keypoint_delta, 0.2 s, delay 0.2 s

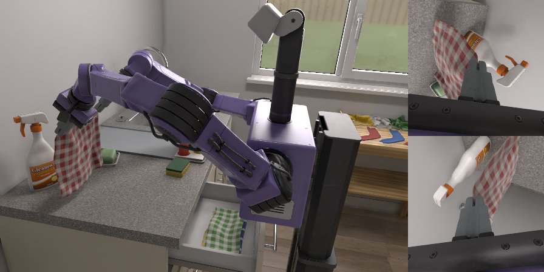R -340 378 1046, -64 67 -39, 76 62 -18, 2. L -386 377 847, -57 78 25, -76 -62 18, 2. Base. Camera 1555, 2 41 91, 100 -4 0

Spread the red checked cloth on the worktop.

R492512502494493501486489503 L495514502489490499480486501 B500500500
